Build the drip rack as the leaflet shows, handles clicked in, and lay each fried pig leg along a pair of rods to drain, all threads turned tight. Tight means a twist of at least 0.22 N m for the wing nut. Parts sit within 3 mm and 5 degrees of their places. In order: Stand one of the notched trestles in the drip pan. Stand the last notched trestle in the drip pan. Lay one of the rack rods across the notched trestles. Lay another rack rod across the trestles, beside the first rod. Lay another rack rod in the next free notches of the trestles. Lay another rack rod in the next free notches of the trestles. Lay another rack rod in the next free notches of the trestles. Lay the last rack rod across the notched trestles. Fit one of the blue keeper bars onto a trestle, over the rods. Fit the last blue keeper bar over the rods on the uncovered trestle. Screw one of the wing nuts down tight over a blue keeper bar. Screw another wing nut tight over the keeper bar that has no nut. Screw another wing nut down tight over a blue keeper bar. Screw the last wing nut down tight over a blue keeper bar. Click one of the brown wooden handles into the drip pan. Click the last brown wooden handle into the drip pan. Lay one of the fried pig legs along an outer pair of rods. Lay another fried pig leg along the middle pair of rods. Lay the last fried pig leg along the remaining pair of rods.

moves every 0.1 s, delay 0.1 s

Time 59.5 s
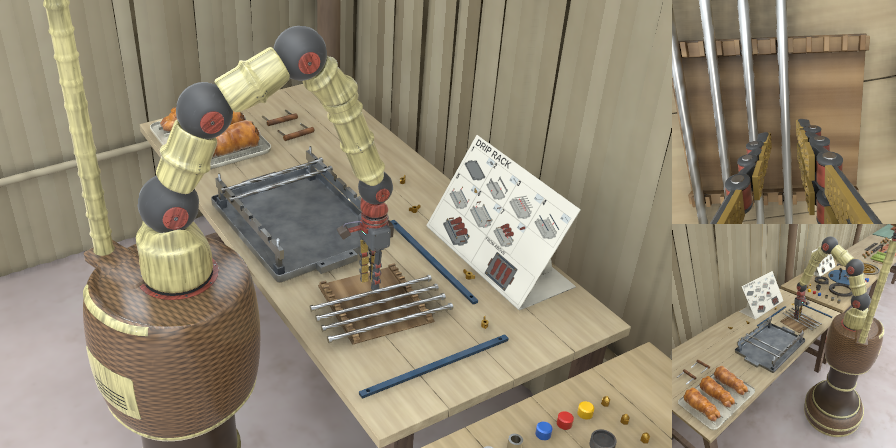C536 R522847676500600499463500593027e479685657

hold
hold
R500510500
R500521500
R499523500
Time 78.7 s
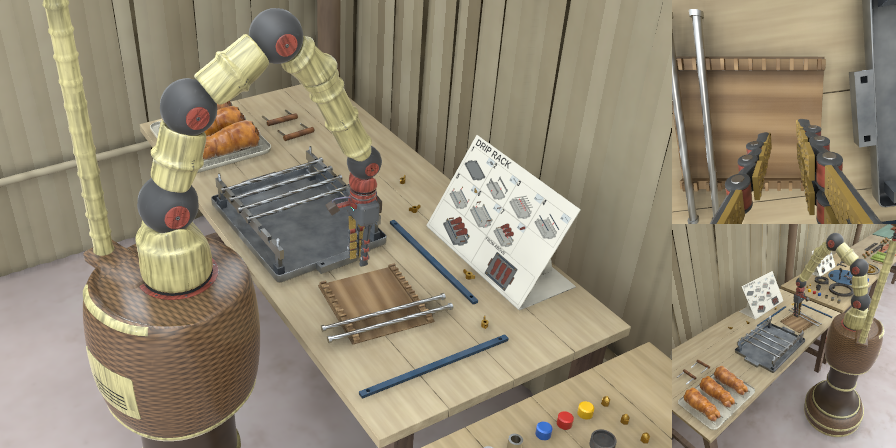C536 R516835680499600500460499592027e469676656

R524516455
R519518464499501499500
R512519477
R507518487
R502511495
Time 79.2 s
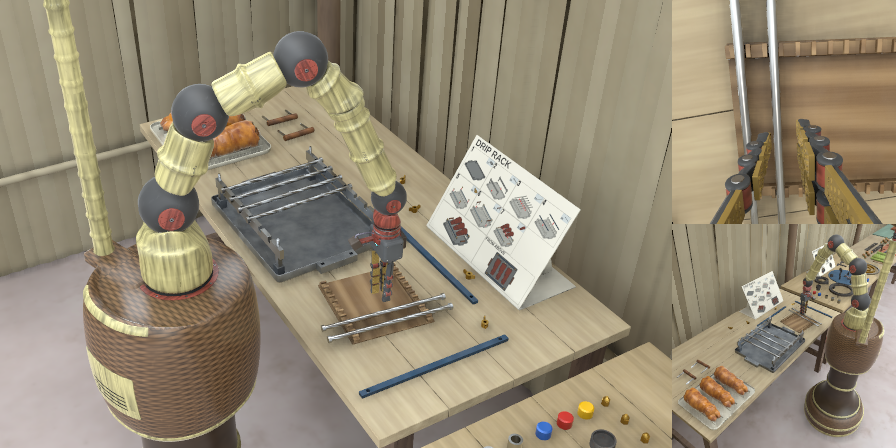C536 R529844659499600500463499593027e481684645

hold
hold
hold
hold
hold
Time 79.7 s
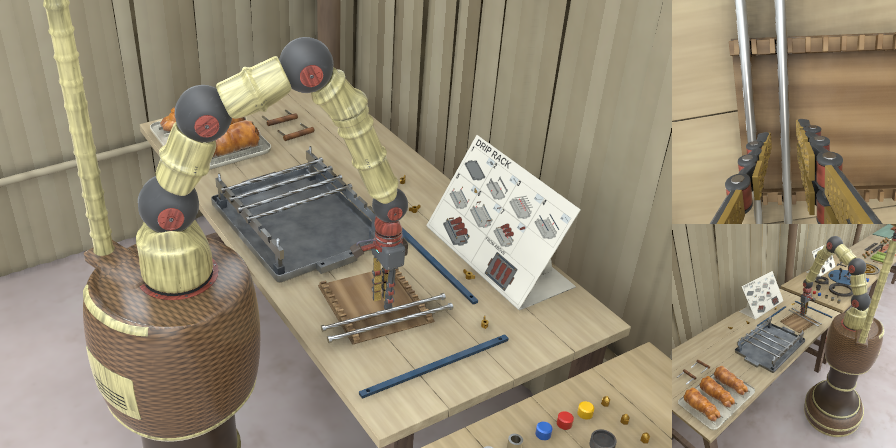C536 R530847657500600500463500593027e483686645

Re510496505
Re510496505
hold
R498498500
hold
hold
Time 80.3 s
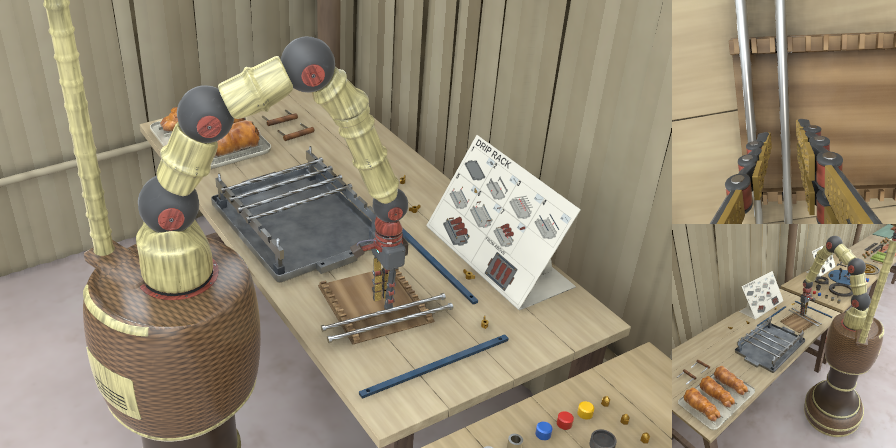C536 R530847658500600500463500593027e483686645

R499510501
R500521501499500500500
R500523500
R500517500
R497509500
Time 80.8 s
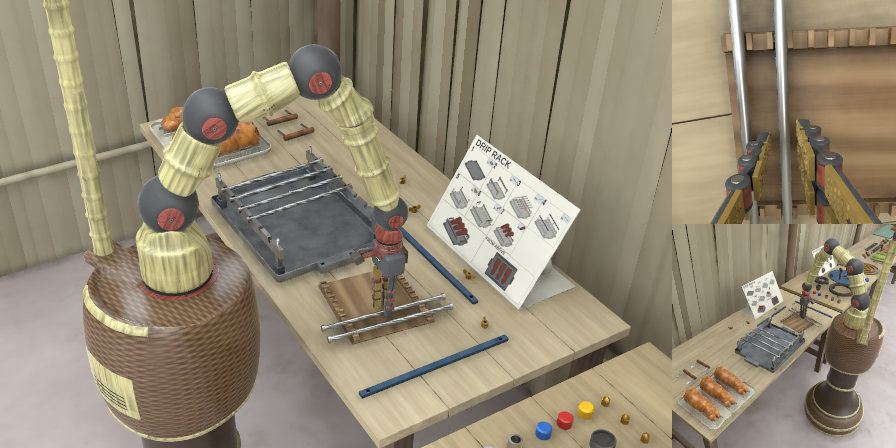C536 R530855658499600499463501593027e488691647

hold
R499498500
hold
R500499500500500500473
hold
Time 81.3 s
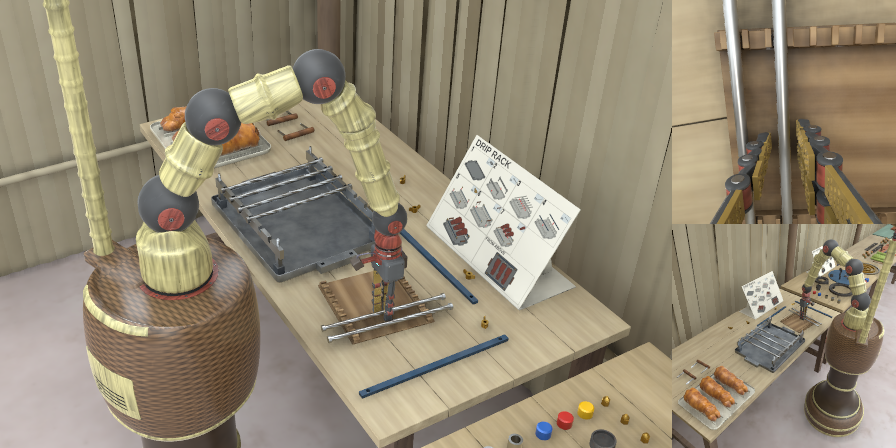C536 R530857658499600499463501593027e489693647

R499498500
hold
hold
hold
hold
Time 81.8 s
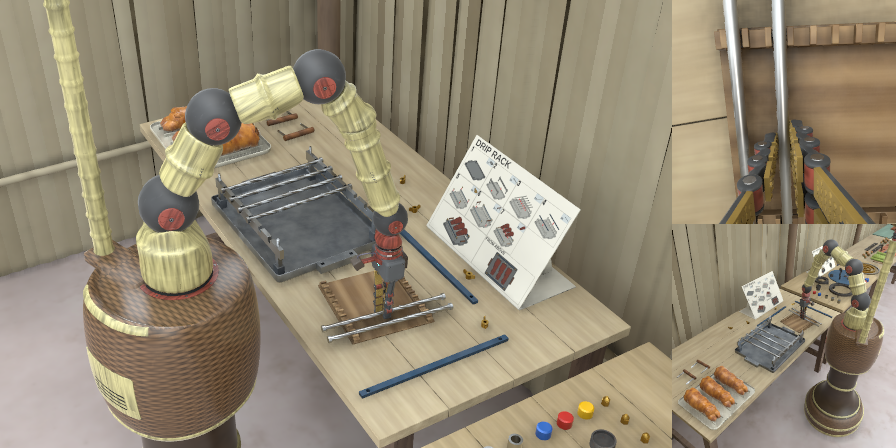C536 R530857658499600499463501593011e489693647

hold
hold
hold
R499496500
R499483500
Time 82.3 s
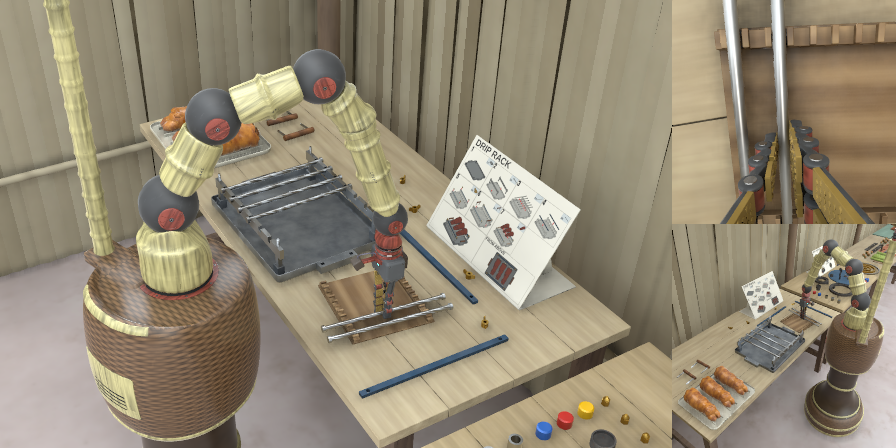C536 R530857658499600499463501593011e489693647

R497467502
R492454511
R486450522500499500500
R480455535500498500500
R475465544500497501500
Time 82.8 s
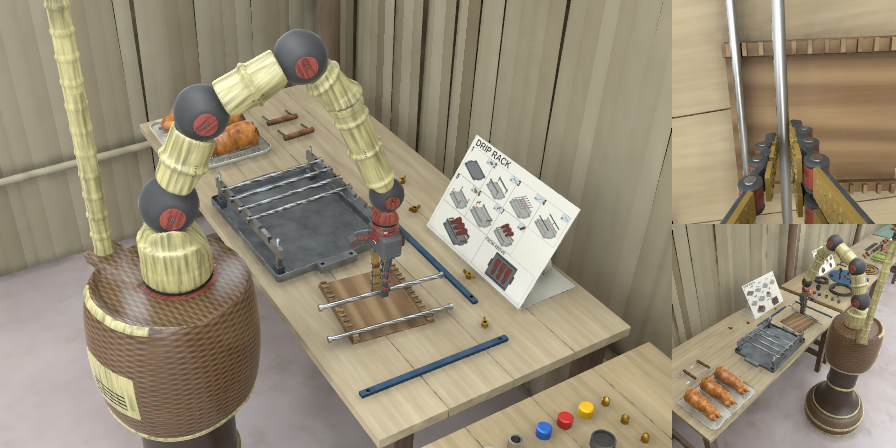C536 R527840663500600499462501593012e478680648

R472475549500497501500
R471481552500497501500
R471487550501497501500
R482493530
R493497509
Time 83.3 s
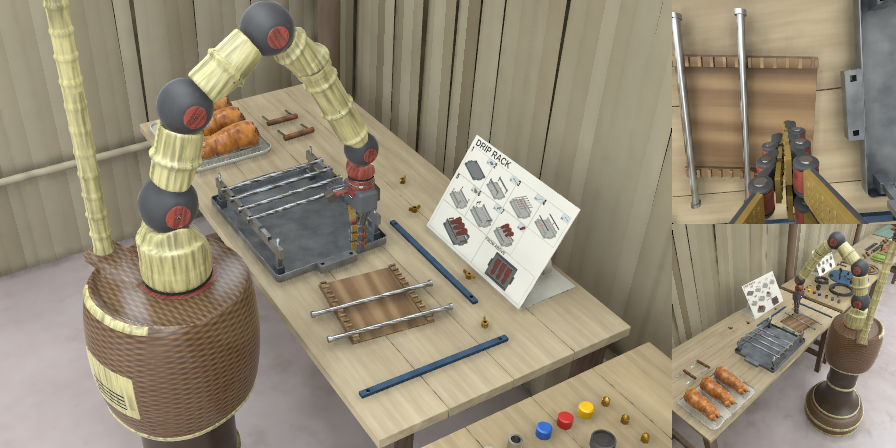C536 R513827689501600498457502590000e462672659

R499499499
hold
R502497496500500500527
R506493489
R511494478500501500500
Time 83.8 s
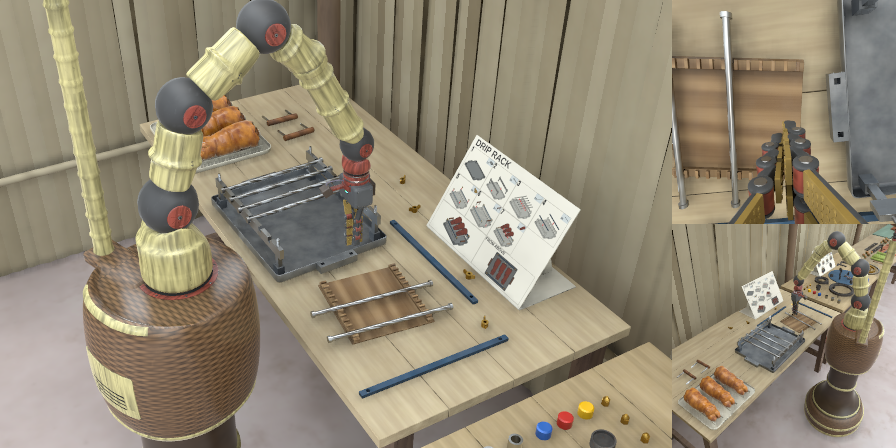C536 R511827690500600499457501590000e461671659

R517505467500502500500
R520518463500502500500
R517528468500502500500
R513532476500503499500
R508531485
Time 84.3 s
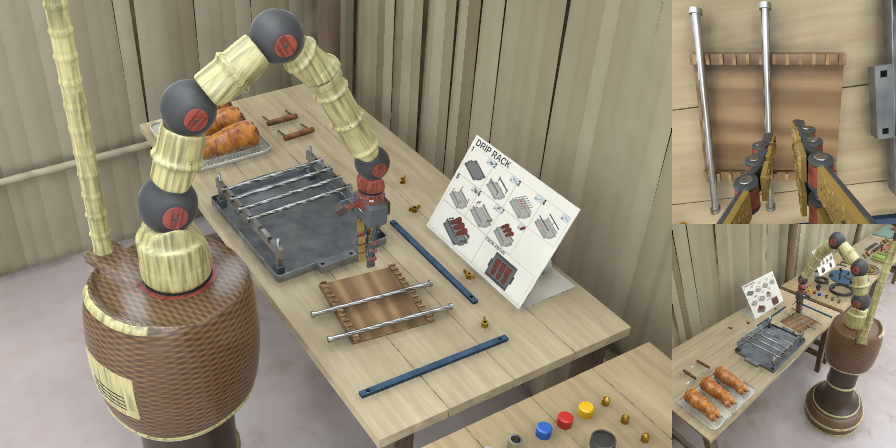C536 R520833675499600499460500592021e470675653

R503528492
R500522497500501499500
R499515498
R499507499
hold
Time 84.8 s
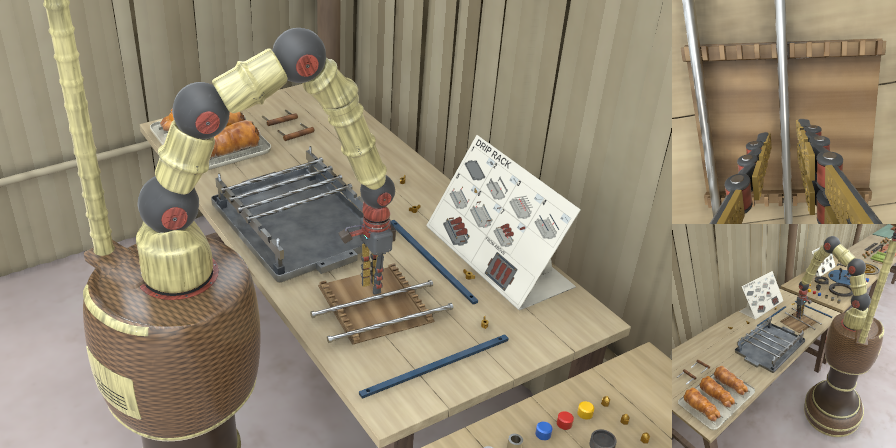C536 R523847671500600499462500593027e479685653

hold
hold
R499498500
hold
hold
R498498500
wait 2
R499498500
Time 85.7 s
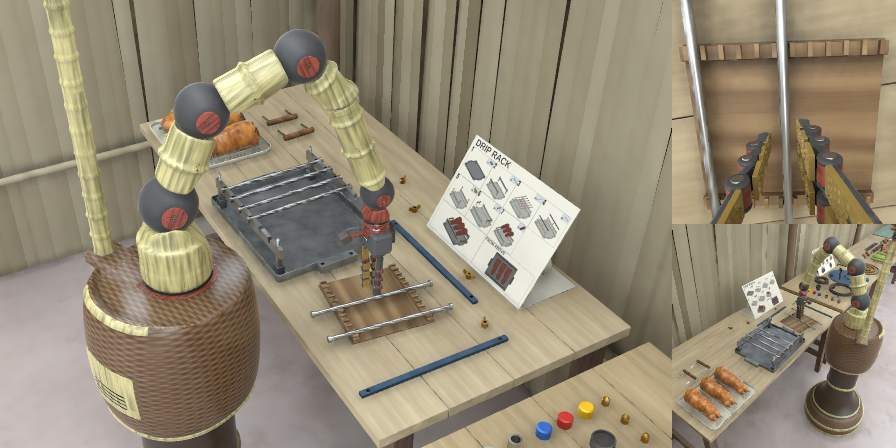C536 R523848671500600499462501593027e480685654

R499502500
R499513501
R499521501499500500500
R499521500
R499515500500500500500
hold
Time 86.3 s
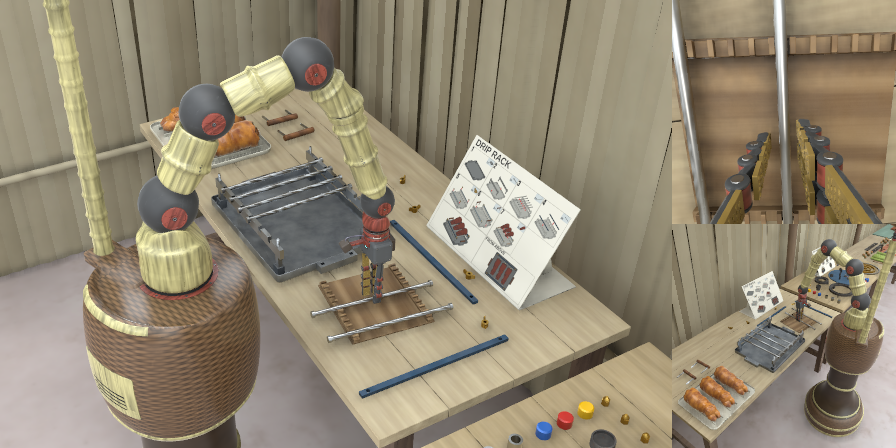C536 R523855671500600498462501593027e484691656

R498500499
hold
hold
R499498500500500500473
hold
hold
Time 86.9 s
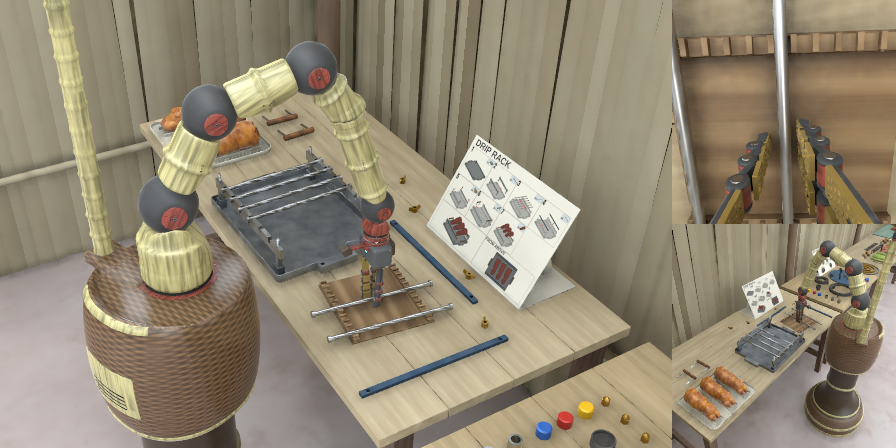C536 R523857671500600499462501593027e485693656

hold
hold
hold
hold
hold
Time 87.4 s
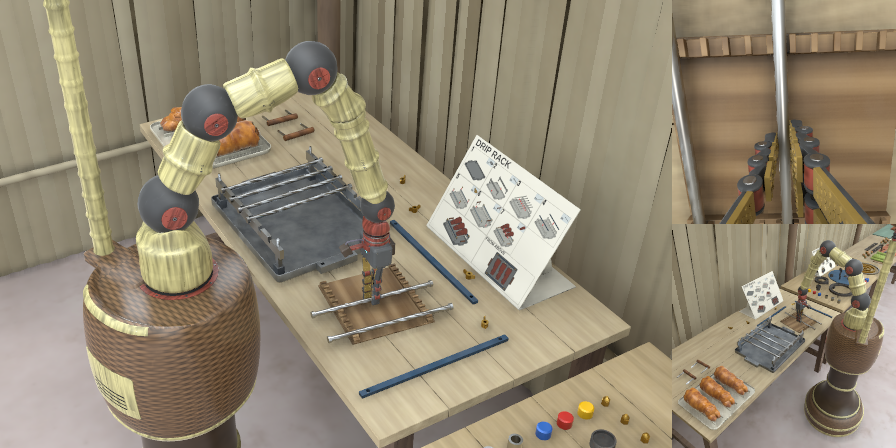C536 R523857671500600499462501593011e485693656

hold
hold
R499493500
R499479500
R497463504
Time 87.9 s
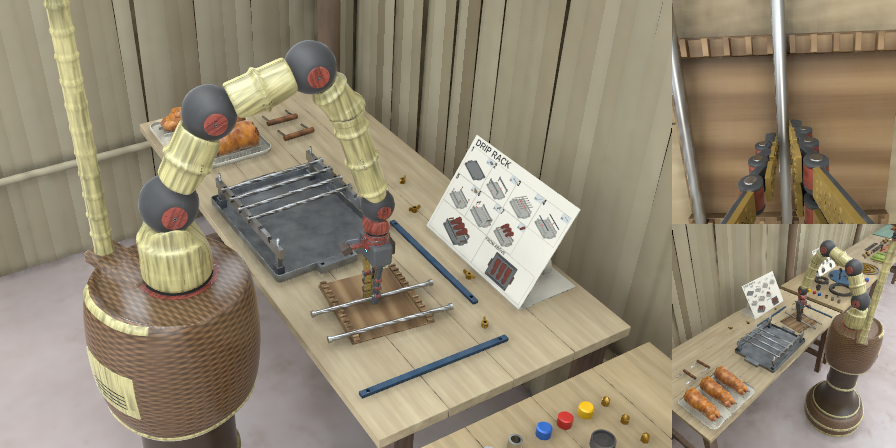C536 R523856671500600499462501593011e484692656

R492451513500499500500
R485449524500498500500
R479456537500497500500
R474466545500497501500
R472475550500497501500
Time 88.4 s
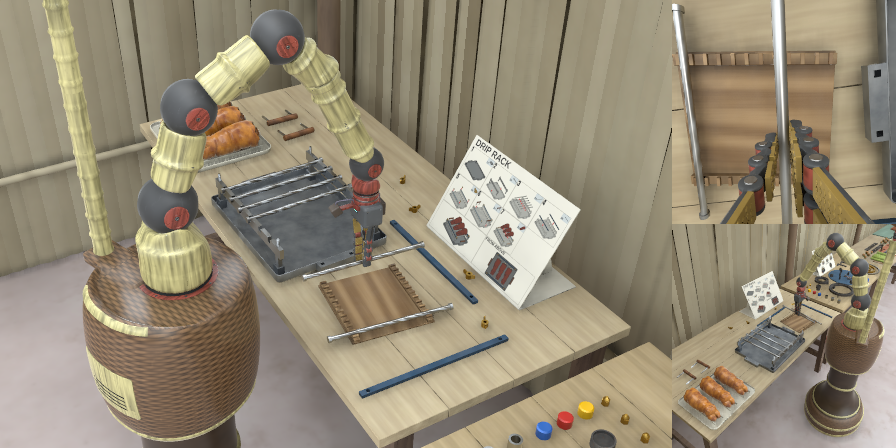C536 R516832683501600499459502591011e468676657

R470483553501497501500
R469488554501496501500
R468492554501496501500
R469497554501497501500
R469501553501497501500
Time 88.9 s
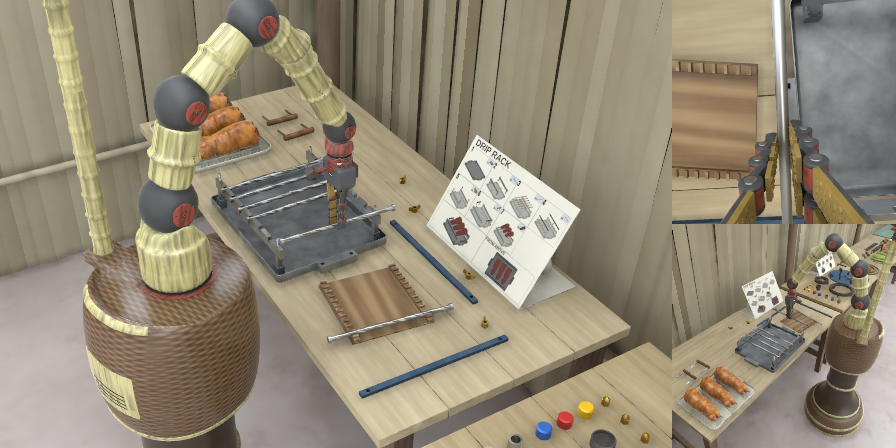C536 R499825711500600498454502589011e455672668

R470504552501496500500
R472507548501497500500
R476509541501498501500
R481510532
R487512522
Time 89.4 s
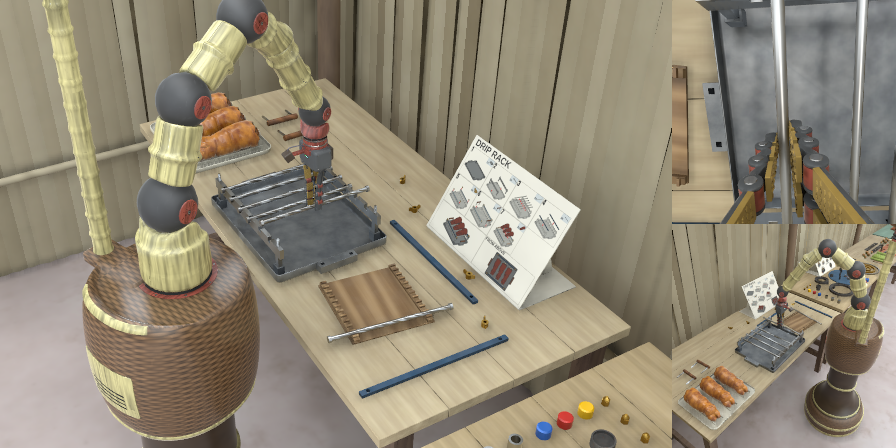C536 R484829737500600498449502586011e449677683

R492511513502499500500
hold
R499499500
hold
hold
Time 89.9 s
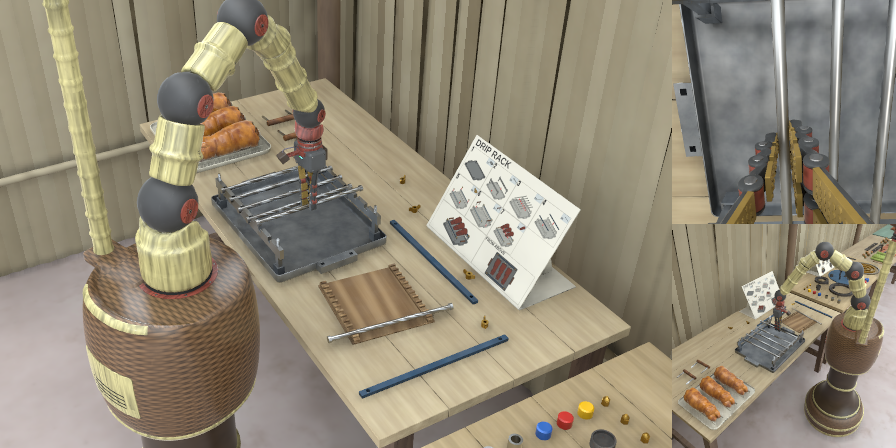C536 R481833742500600499448501586011e448681688

hold
R500499499
R501499498
hold
hold
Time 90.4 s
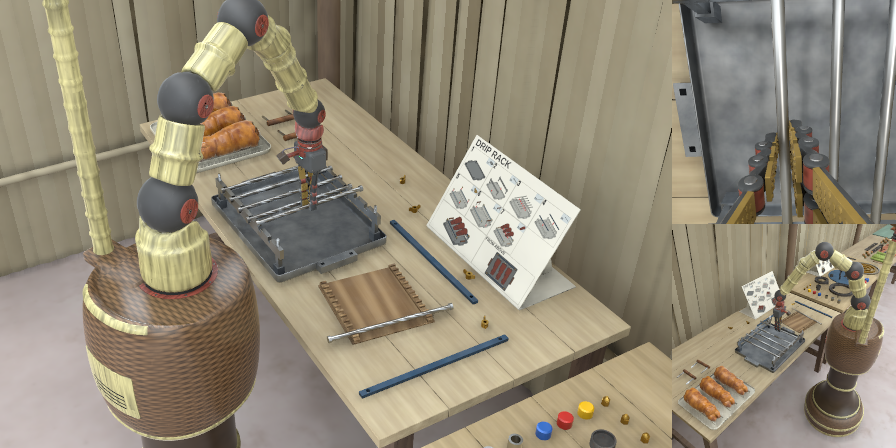C536 R481833742500600499448501586011e448681689

hold
R499501499
R499505499
R499508499
R500509498
R500509498
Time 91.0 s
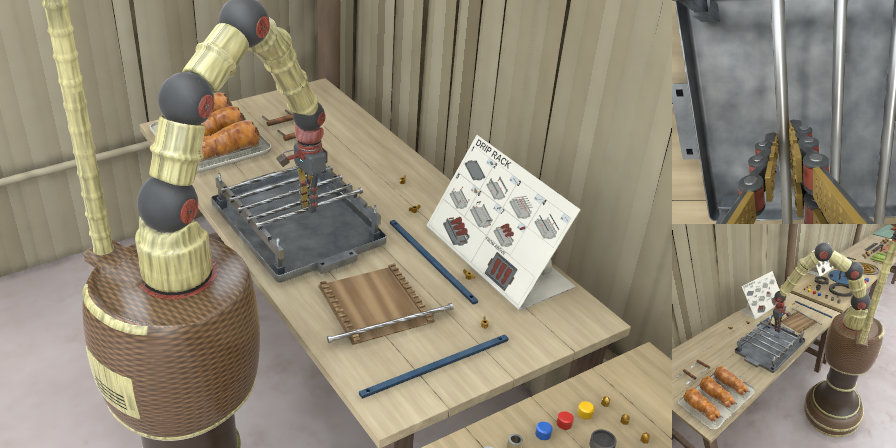C536 R481836742500600499449501586011e449682690

R500507498
R500503499500500500500
hold
hold
R500499498500500500516
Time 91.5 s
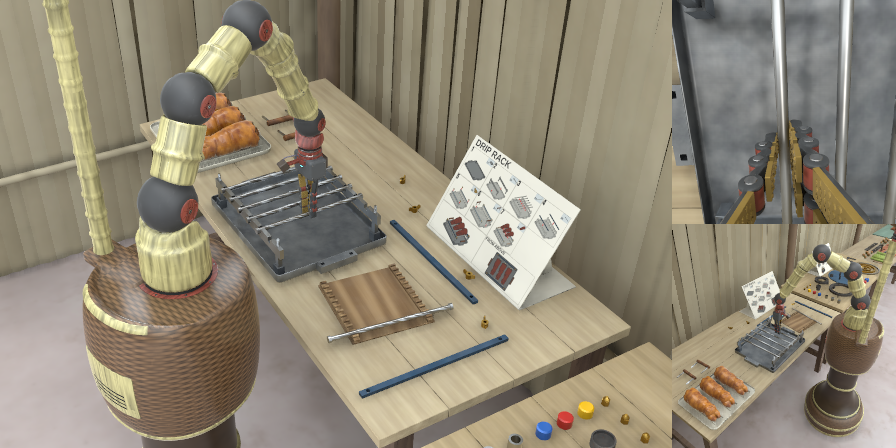C536 R481840742500600499449501586011e450685692

hold
hold
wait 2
R500498499
hold
hold
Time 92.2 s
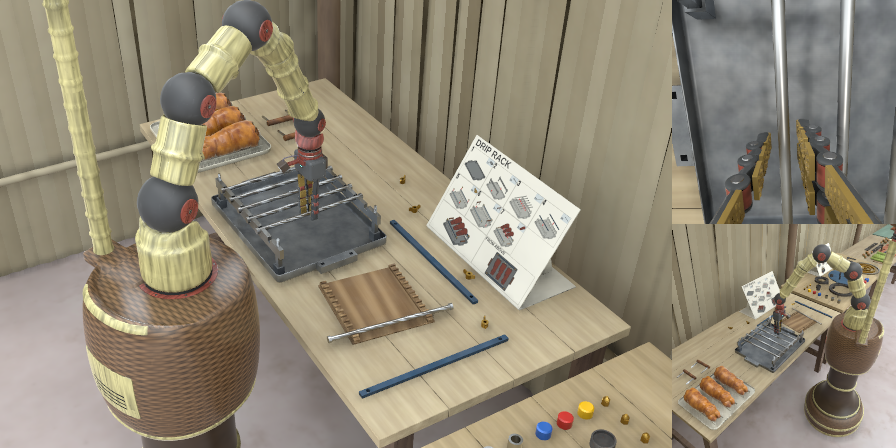C536 R481840742500600499449501586027e450685692

R500496498
R503486494
R507477486
R516477469500501500500
R524485453500502501500
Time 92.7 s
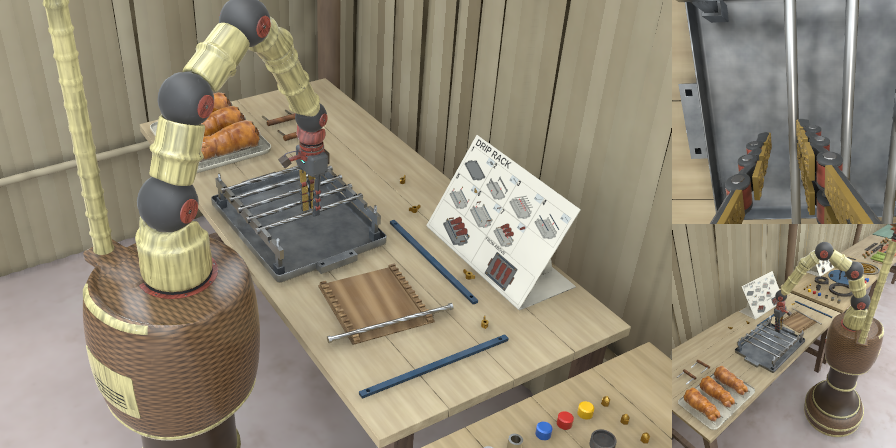C536 R483834738500600499449501586027e449681688

R529492445500503501500
R530496443500503500500
R529498444500503499500
R528499444499503499500
R529501443499503499500
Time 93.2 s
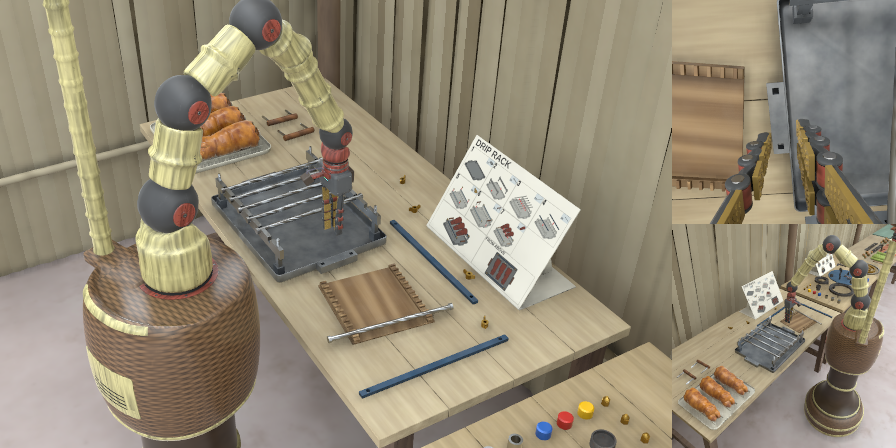C536 R500831709499600500453499588027e457675671

R530502443499503499500
R529504443499503500500
R529505444499503500500
R529508444499503499500
R528509445499503499500
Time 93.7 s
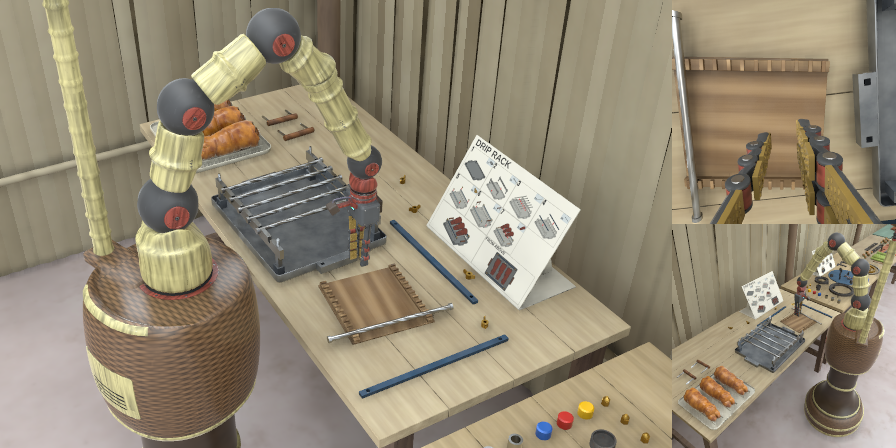C536 R517833679499600500458499591027e467675656

R527511447499502499500
R526514450498502499500
R522517457498502499500
R516518466
R510518478499501499500
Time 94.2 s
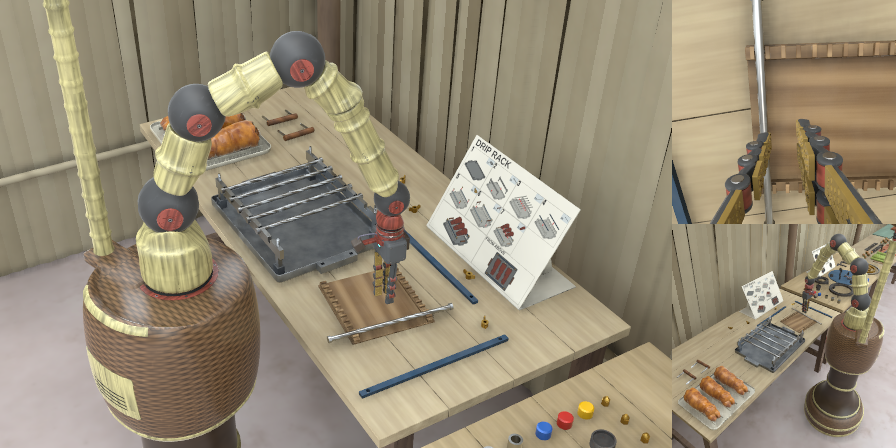C536 R531841652499600500462500593027e479681642

R506517488
R502510495
hold
R498499500
R498499500
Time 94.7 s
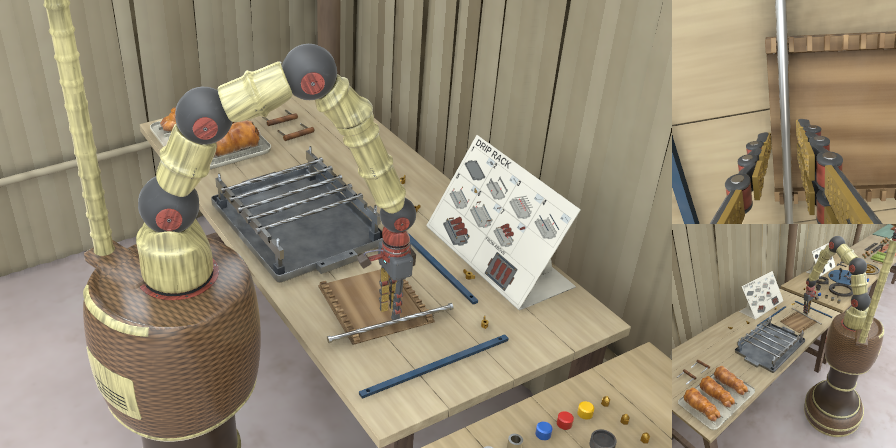C536 R534847648500600499463501593027e484687639

hold
hold
hold
R498498501
hold
hold
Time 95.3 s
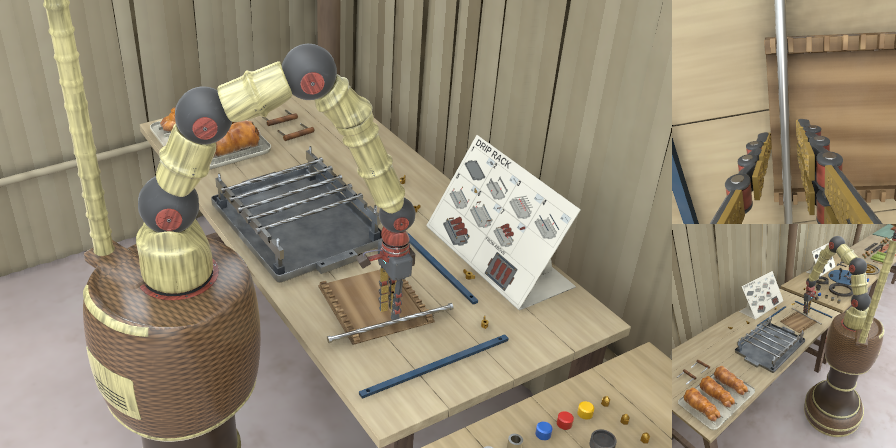C536 R533847648500600499463501593027e484687639

hold
R500510500
R501521500
R501523500
R500517500
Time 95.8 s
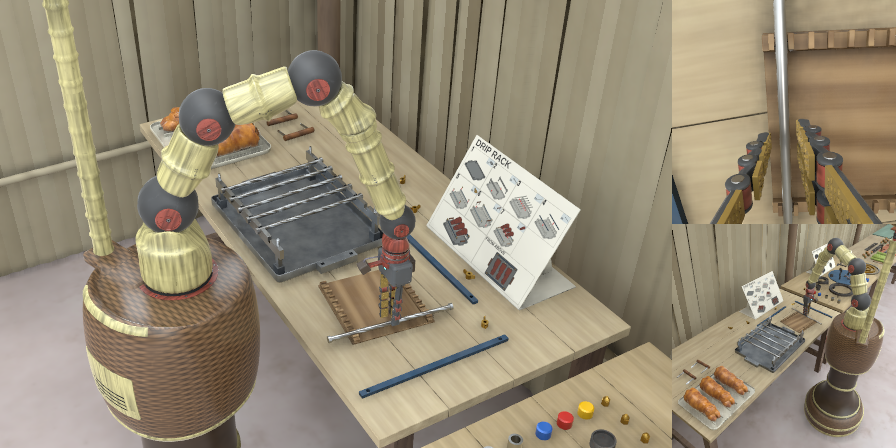C536 R534854648499600499463501593027e487691640

R499508500
hold
R498498500
hold
hold
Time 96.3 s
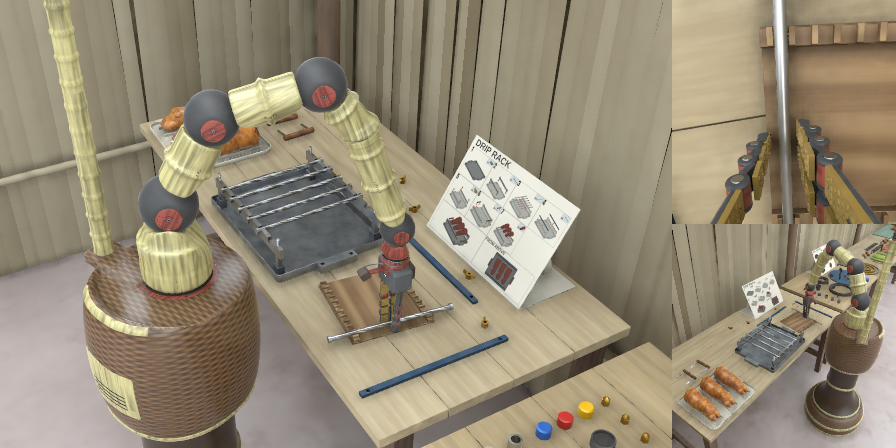C536 R534857648500600499463501593027e490694640

hold
R499498500500500500473
hold
hold
hold
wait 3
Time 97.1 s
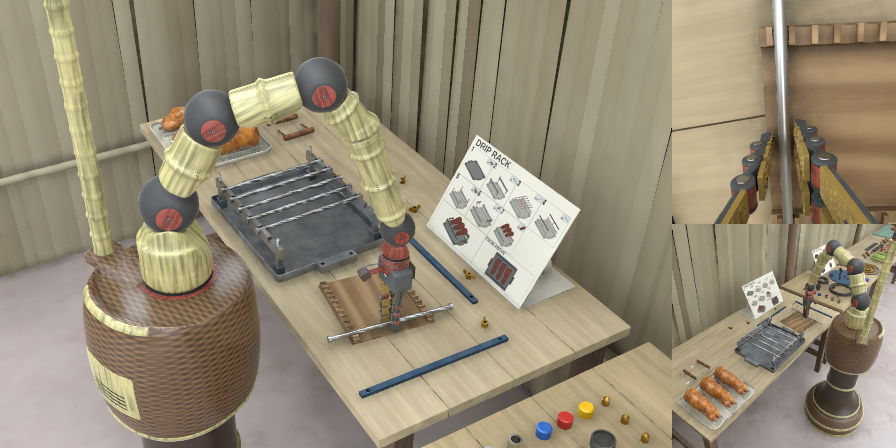C536 R534858648500600499463501593017e490694640

hold
hold
hold
hold
hold
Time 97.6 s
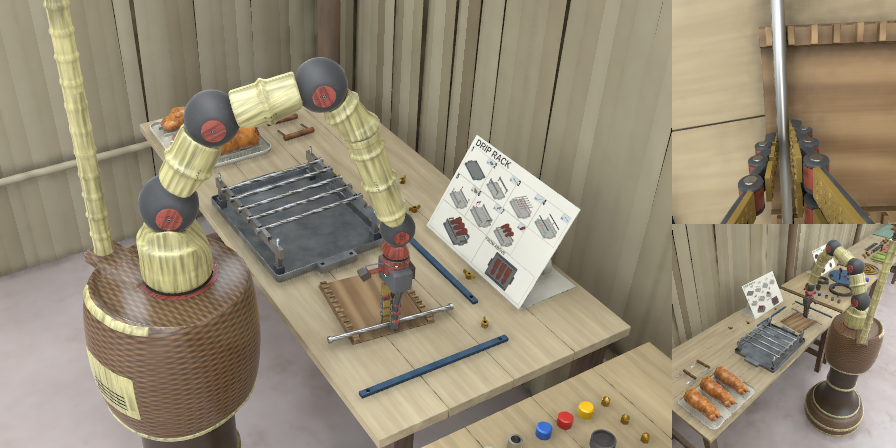C536 R534858648500600499463501593011e490694640

R499490500
R498476501
R495463509
R488456521500499500500
R481457533500498500500
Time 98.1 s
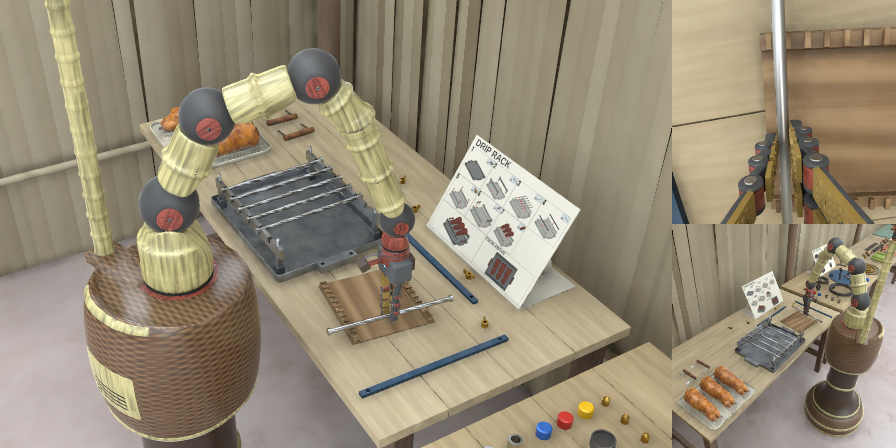C536 R533849650500600499463501593011e485688641

R477464542500497501500
R475471547500497501500
R474476550500497501500
R472479551501497501500
R471482552501497501500
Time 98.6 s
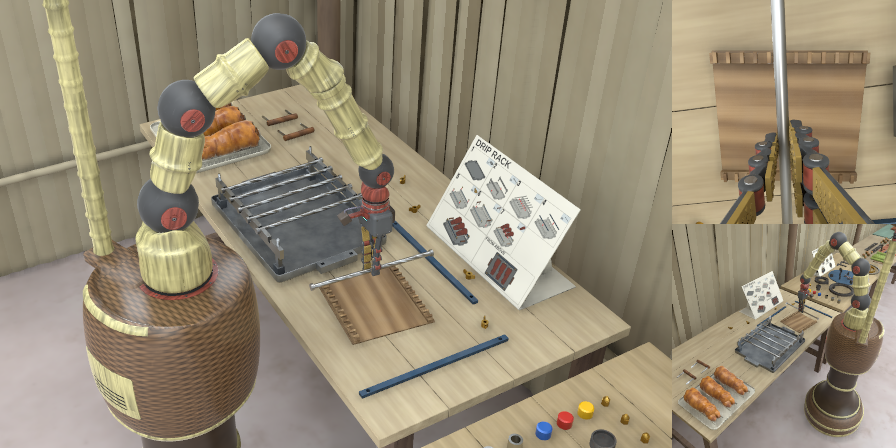C536 R521831672500600498458502591011e468675651

R470485552501497501500
R470488553501496501500
R471491554501496500500
R471494554501497500500
R471498553501497501500
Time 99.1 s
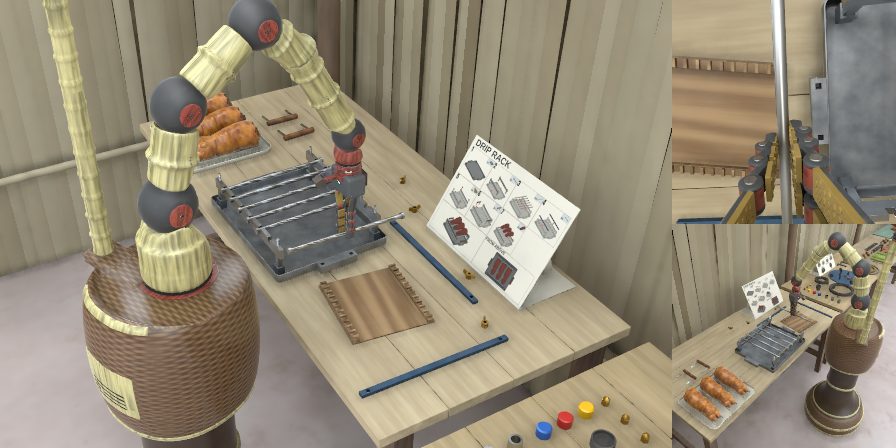C536 R505824700501600498453502588011e456671663

R473503551501497501500
R476508545
R480513536502499501500
R486517525
R492519513
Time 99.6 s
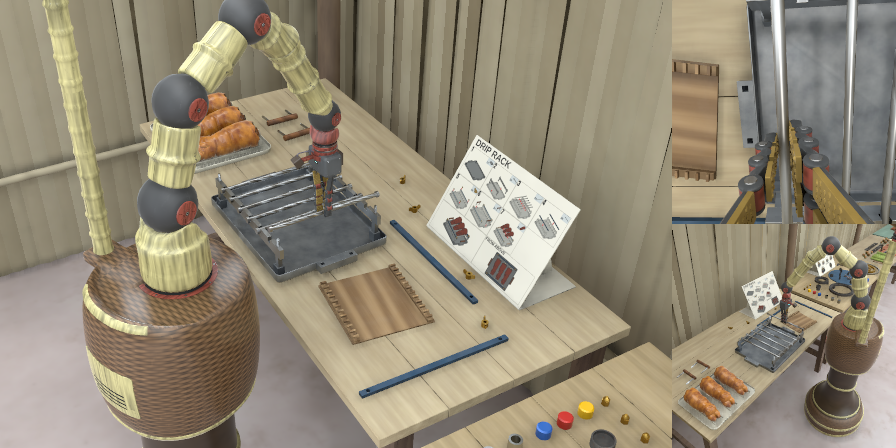C536 R491827726500600498449502586011e451675677

R496514505
R499506501
hold
hold
hold
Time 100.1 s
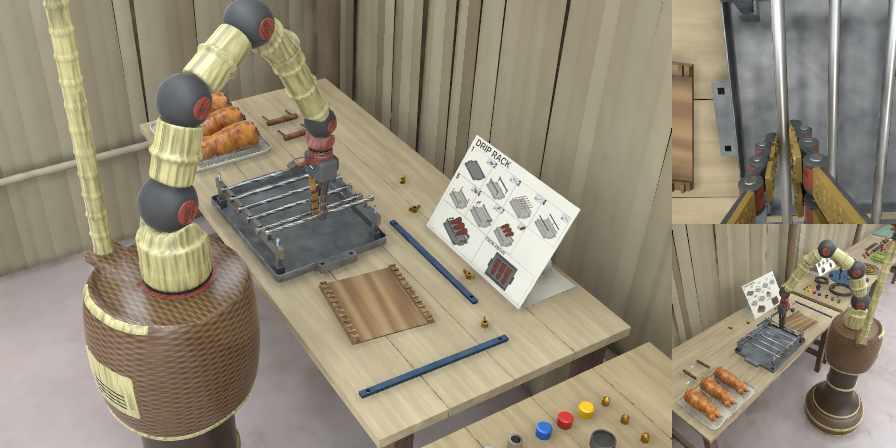C536 R489833730500600499449501586011e452679682

hold
hold
R501498498
hold
Re504501507
hold
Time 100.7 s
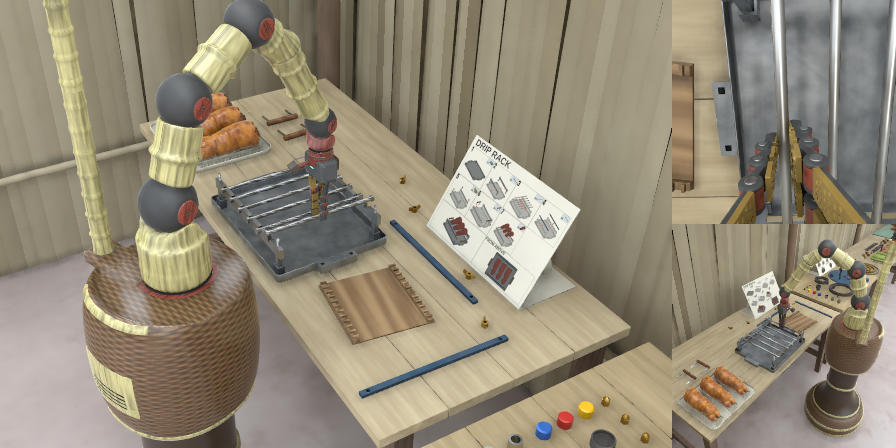C536 R489833730500600499449500586011e452679682

hold
R499503499
R498506499
R498508499
R499508499
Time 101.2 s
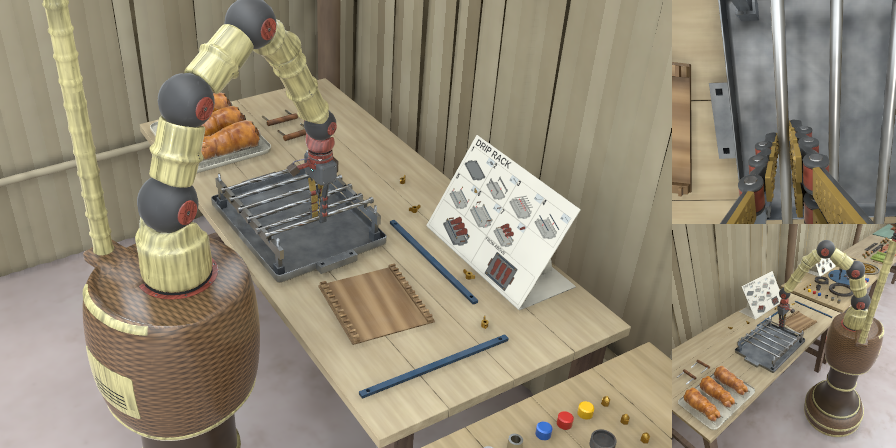C536 R488836730500600499449501586011e453680683

R500509498
R500508498
R500504499
hold
hold
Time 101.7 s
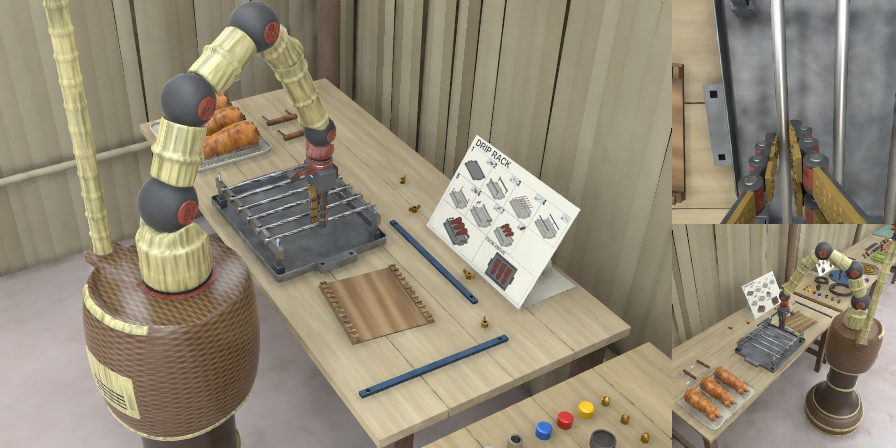C536 R488840730500600499449501586011e454683685

R500499499500500500523
hold
hold
hold
hold
hold
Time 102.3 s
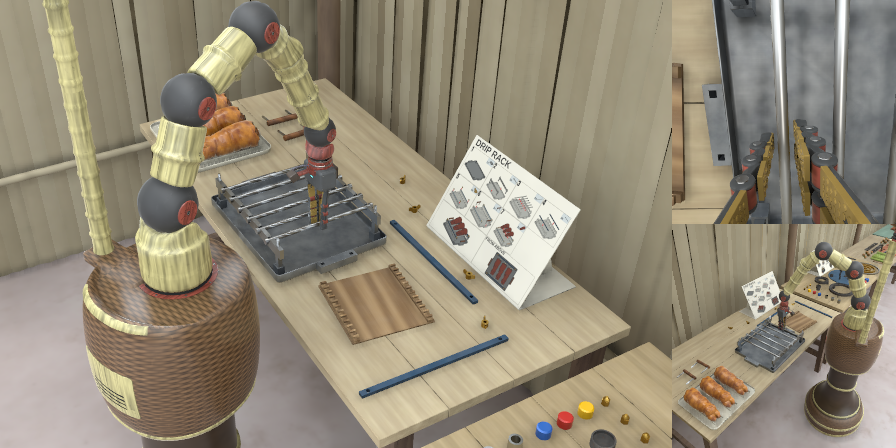C536 R488840730500600499449501586025e454683685

hold
hold
R501496498
R503486493
R508477486
R517479470
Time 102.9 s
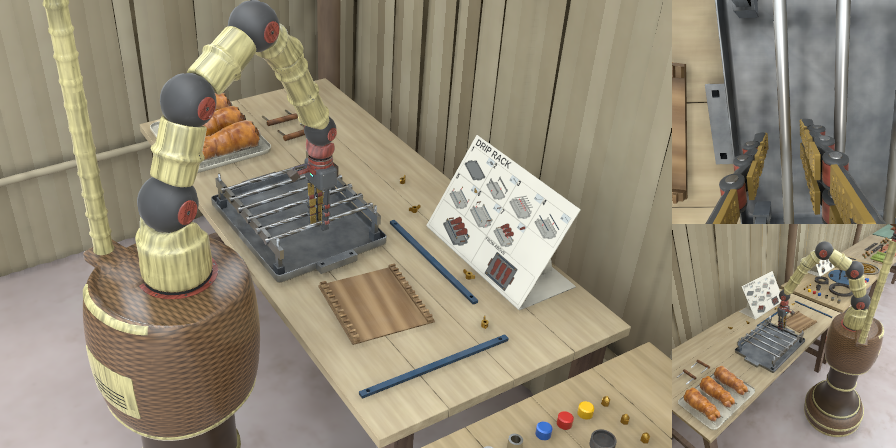C536 R489838729500600499449501586034e454681684

R526486454
R531492446
R532495445500501500500
R531497445
R531498445499501499500
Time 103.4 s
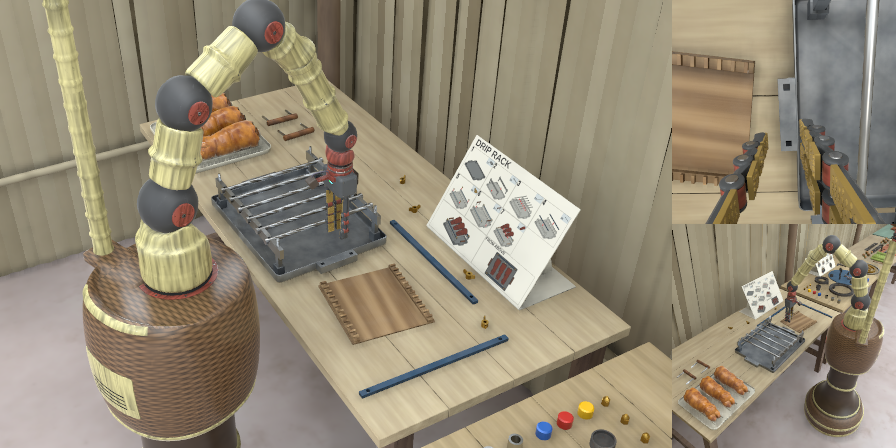C536 R503831706499600500450499586034e459675669

R531499445
R531500445
R531502445
R531502445499501499500
R531503445
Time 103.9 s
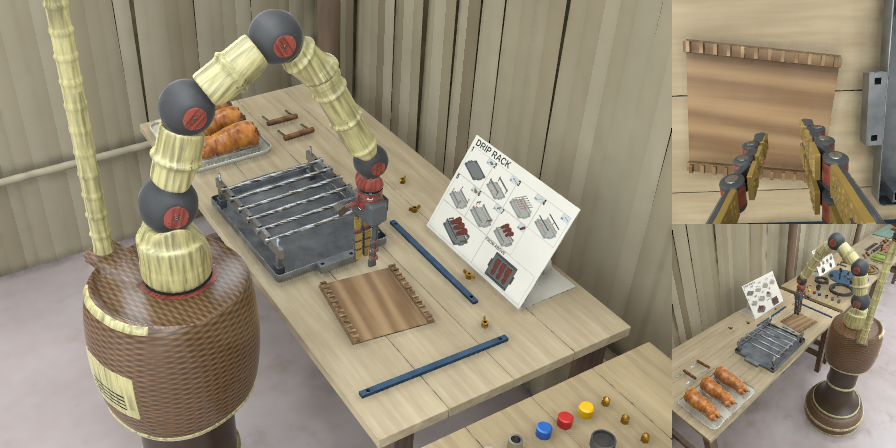C536 R521832677499600500450499587034e469675653

R531504445
R531505446499501500500
R531506446
R531508446498501499500
R530509447
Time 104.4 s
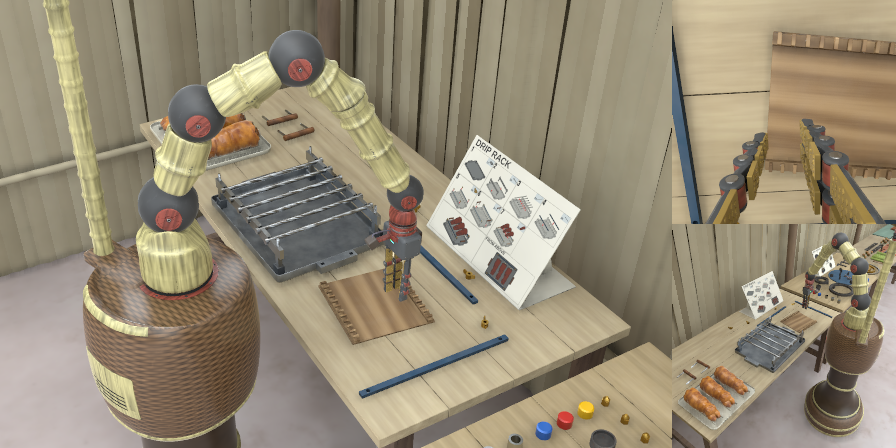C536 R539834647499600501452499588034e480680637

R528511449499501499500
R527513452
R524515458
R519517467
R512518478
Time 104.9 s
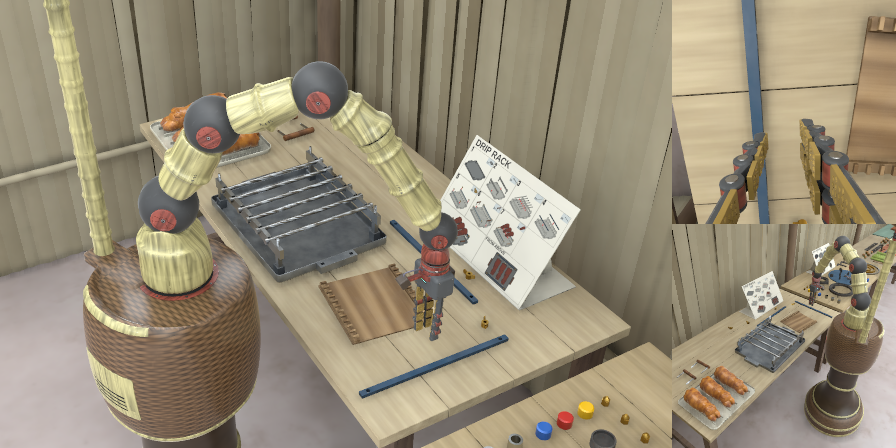C536 R555841621499600500453499588034e491690623

R506517488
R502510495
hold
hold
hold
